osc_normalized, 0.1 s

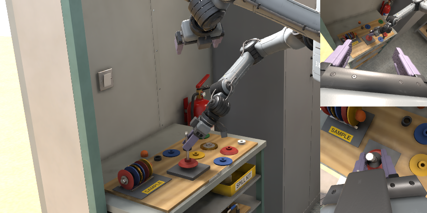R 513 -324 131, 65 -10 -75, -16 -99 0, 34. L 537 119 613, -3 -84 -54, -100 -2 9, 94. Base. Camera 773 1343 835, -9 -95 -30, -99 12 -7

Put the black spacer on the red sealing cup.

[-0.002, 0.001, -0.071, 0.000, 0.000, 0.000, 1.00, 0.000, 0.000, 0.000, 0.000, 0.000, 0.000, -1.00, 0.000, 0.000, 0.000]
